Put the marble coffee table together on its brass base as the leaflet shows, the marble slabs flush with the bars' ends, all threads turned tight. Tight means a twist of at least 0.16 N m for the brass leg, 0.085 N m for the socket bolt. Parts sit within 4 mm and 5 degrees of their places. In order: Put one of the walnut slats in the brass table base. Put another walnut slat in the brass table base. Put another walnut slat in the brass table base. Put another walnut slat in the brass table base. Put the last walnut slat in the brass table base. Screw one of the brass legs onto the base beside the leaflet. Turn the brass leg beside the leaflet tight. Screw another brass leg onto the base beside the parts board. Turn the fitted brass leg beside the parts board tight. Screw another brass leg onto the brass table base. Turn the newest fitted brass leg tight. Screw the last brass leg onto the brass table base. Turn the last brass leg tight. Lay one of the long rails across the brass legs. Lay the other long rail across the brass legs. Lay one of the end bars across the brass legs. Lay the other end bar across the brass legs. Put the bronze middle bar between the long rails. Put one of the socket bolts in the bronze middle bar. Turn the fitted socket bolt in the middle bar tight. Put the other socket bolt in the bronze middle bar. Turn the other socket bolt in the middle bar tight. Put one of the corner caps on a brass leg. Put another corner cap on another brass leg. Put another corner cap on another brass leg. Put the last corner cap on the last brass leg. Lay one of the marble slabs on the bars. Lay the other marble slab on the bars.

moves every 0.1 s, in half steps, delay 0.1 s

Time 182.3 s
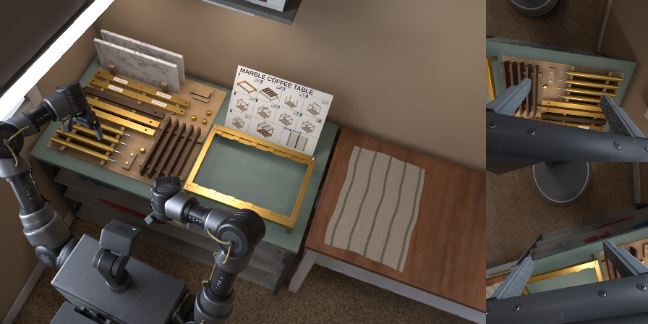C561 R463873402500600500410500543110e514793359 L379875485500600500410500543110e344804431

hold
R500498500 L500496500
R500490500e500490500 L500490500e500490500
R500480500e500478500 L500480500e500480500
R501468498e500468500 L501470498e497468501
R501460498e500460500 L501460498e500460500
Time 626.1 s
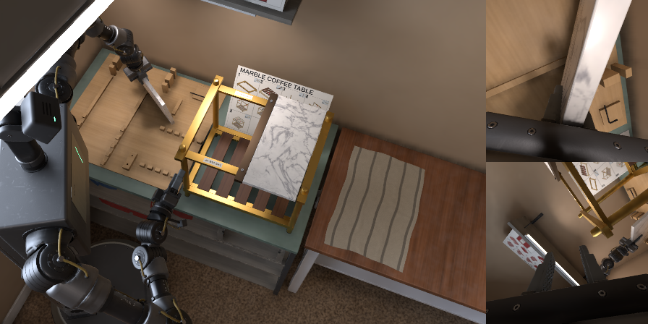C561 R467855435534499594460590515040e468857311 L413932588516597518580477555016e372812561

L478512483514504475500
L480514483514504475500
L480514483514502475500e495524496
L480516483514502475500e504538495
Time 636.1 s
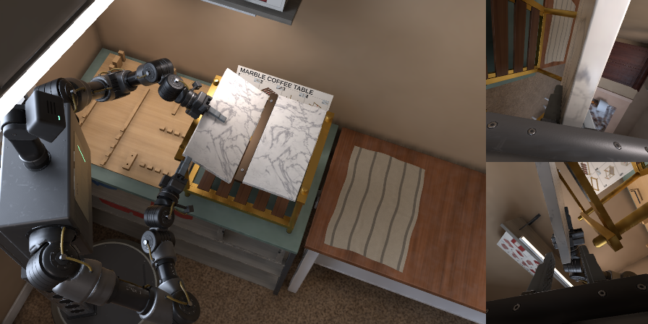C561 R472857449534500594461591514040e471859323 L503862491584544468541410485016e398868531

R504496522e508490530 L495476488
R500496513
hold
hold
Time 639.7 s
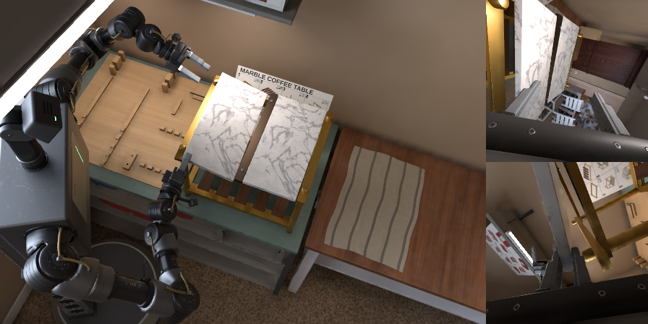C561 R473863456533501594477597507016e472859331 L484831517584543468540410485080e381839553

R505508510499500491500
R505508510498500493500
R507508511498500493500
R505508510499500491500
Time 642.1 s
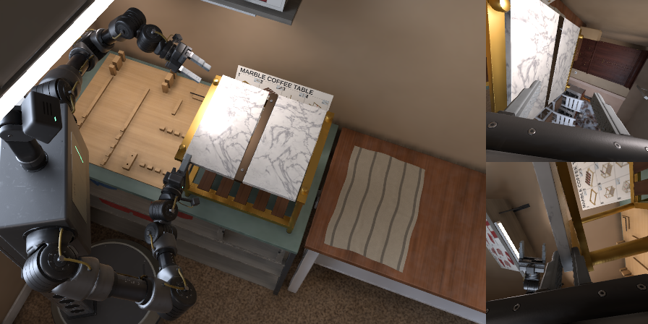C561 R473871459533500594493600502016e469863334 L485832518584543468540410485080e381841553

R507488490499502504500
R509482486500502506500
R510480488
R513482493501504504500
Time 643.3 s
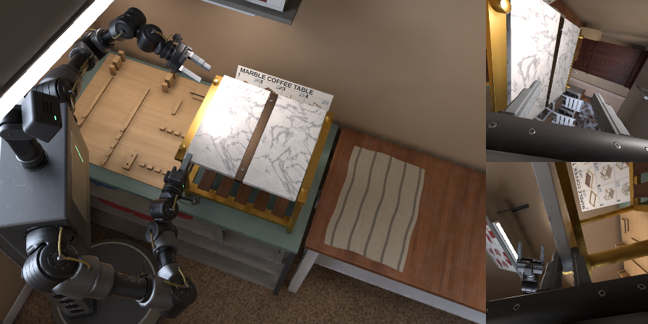C561 R474872460534501594496600500016e470862336 L485832519584543468540410485080e381841553

R515502500499502496500
hold
hold
R510506501
R506510502503502499500
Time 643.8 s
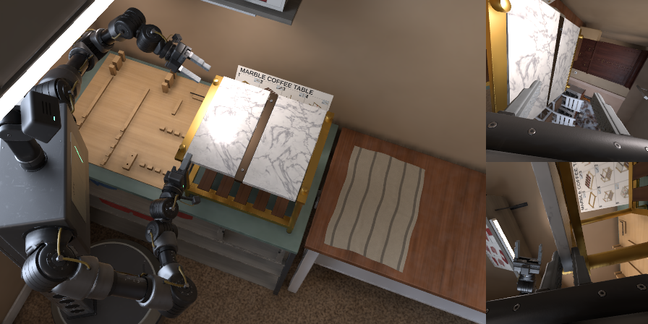C561 R473872461534502594498600499016e470862336 L485832519585543468540410485080e381841553

R504516501503502497500
R499520502
R497524503503504497500
R495526503
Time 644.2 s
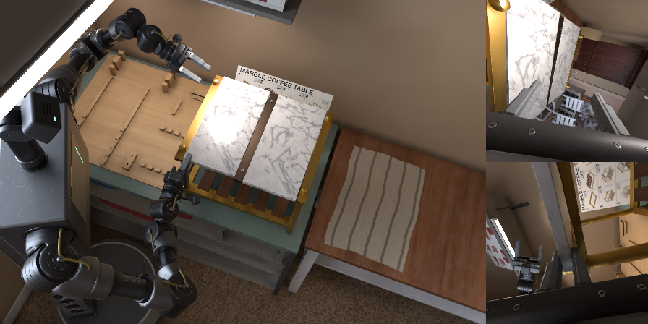C561 R473872460534501594499600500016e469863336 L485832518584543468540410485080e381841553

R495528503
hold
R495528503499502497500
hold
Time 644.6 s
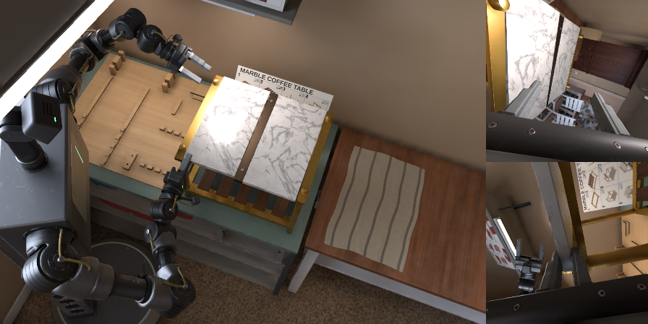C561 R473872460535499594500600501016e469863337 L485832518584543468540410485080e381841553

hold
R495518503498502499500
R496506501e499500502
R494498498
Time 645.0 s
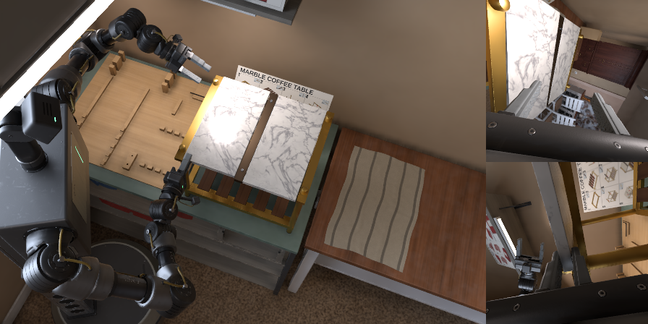C561 R473872460535499594500600501016e469864337 L485833518584543468540410485080e381841553

R494492494
R491490487
R489492482
R489498482
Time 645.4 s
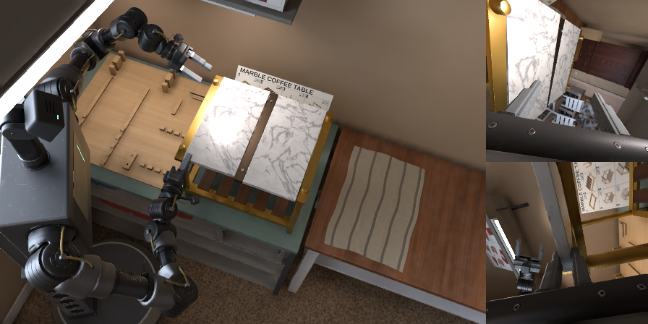C561 R473873460535502594499600498016e469863335 L486833520584543468540410485080e381841553

R490500486
hold
hold
R494490498
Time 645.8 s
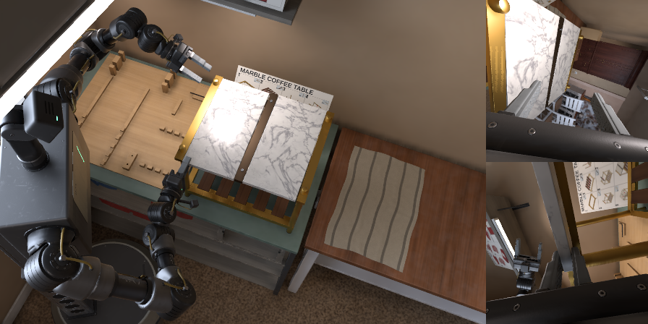C561 R473874458535501594500600499016e468864334 L486833519584543468540410485080e381841553

hold
hold
R497490501
R498490506
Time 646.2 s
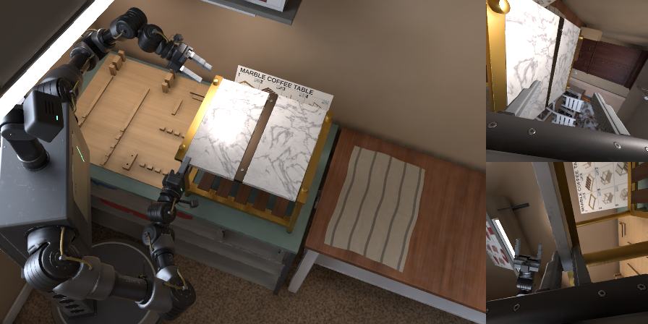C561 R473874458535501593500600499016e468864334 L486833519584543468540410485080e381841553

R499492510
R501494511
R503498509
R502500507
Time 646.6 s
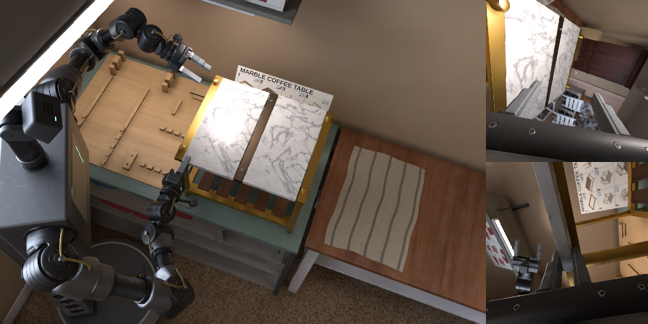C561 R472874459536500593500600500016e468865336 L485832518584543468540410485080e381841553

hold
hold
R498496499
R495496496502498501520
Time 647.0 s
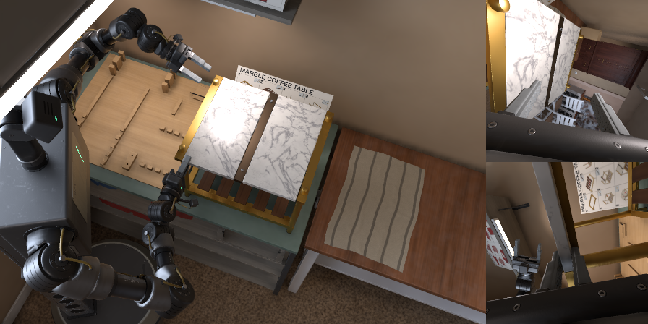C561 R473875460536500593500600500016e467865336 L485833519584543468540410485080e381841553

hold
hold
hold
R497504495
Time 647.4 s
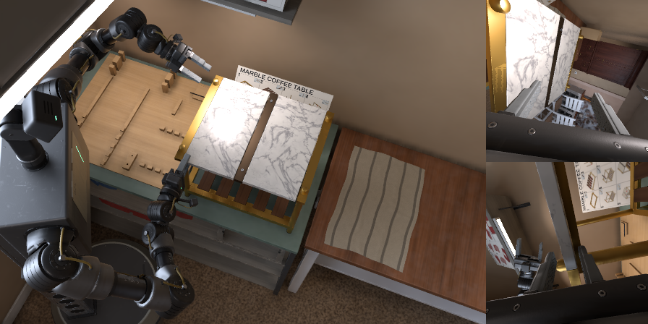C561 R472874459535499594500600501036e467865336 L485832519584543468540410485080e381841553

R493504481
R485502460500500500540
R476502436500500500540e492504443
R469500419501500498530e488502429
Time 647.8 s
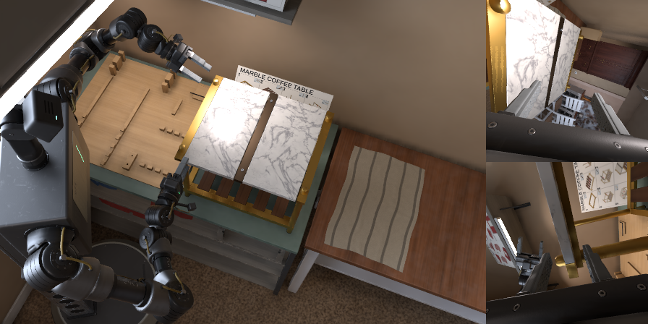C561 R470874454535499594500600501057e467865332 L485833519584543468540410485080e381841553

R468500408e481502419
R468500413500500500500e477500420
R472502427e478500430
R479498445e482498449
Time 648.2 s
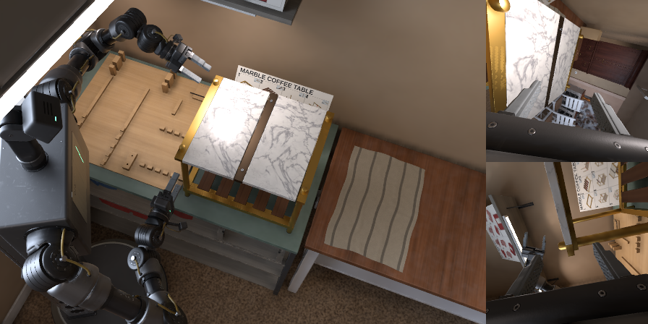C561 R463875436535500594500600500080e463866317 L485832518584543468540410485080e381841553

R488500471
hold
R500500500
hold
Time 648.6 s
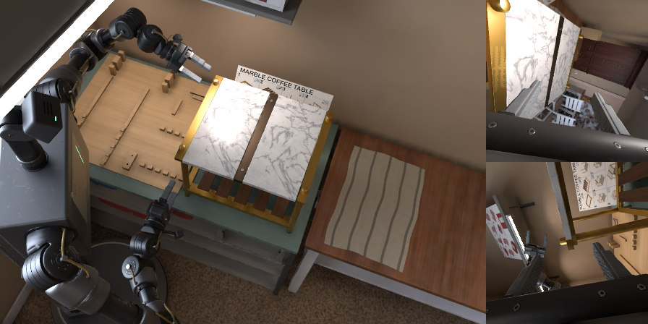C561 R461875431535499594500600501080e461865310 L485833519584543468540410485080e381841553

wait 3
R504500501
R507502504
hold
hold
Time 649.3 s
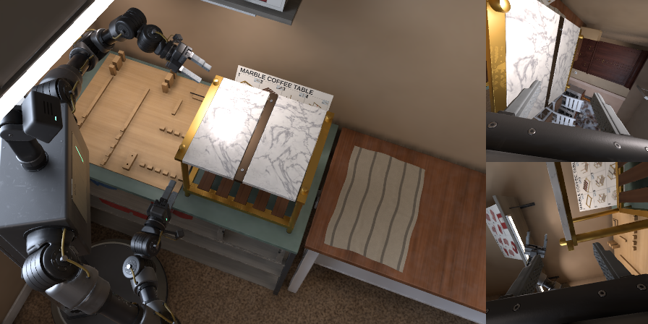C561 R462875431535499594500600501080e461865310 L485833519584543468540410485080e381841553

hold
hold
hold
hold
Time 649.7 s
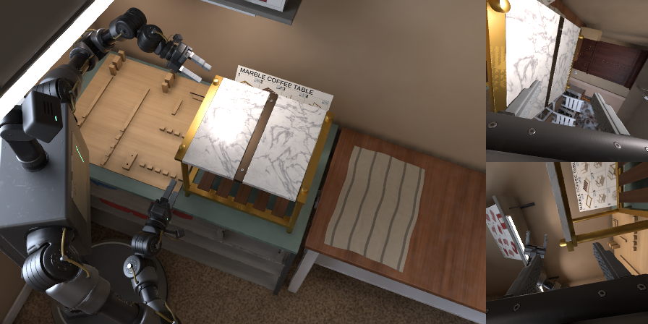C561 R462875432535499594500600501080e461865310 L485833519584543468540410485080e381841553

hold
hold
hold
hold
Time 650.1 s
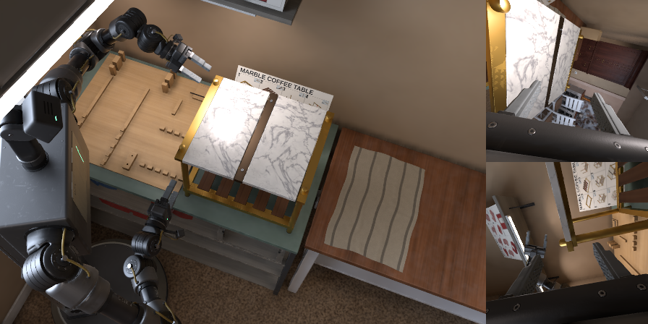C561 R462875432535499594500600501080e461865310 L485833519584543468540410485080e381841553

hold
hold
hold
R500500500
done
